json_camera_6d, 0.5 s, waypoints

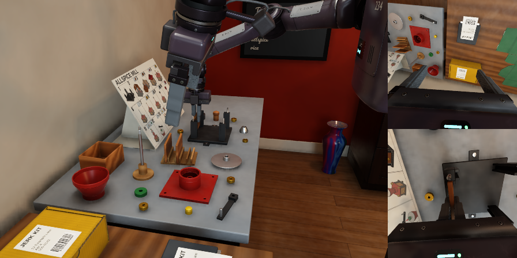R 11 -43 1308, 1 92 40, 97 8 -21, 7. L -17 -50 509, -18 78 60, -23 56 -79, 110. Base. Camera 553, -1 -92 -40
{"right": {"position": [0.011, -0.043, 1.308], "rotation": [0.227, -0.387, 0.894, 0.974, 0.083, -0.211], "gripper": 0.007}, "left": {"position": [-0.017, -0.050, 0.509], "rotation": [0.956, 0.284, -0.077, -0.231, 0.561, -0.795], "gripper": 0.110}, "base": [0.000, 0.000, 0.000]}

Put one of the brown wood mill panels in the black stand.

{"right": {"position": [0.010, -0.036, 1.313], "rotation": [0.227, -0.392, 0.891, 0.974, 0.087, -0.210], "gripper": 0.020}, "left": {"position": [-0.017, -0.051, 0.510], "rotation": [0.956, 0.284, -0.078, -0.231, 0.561, -0.795], "gripper": 0.110}, "base": [0.000, 0.000, 0.000]}
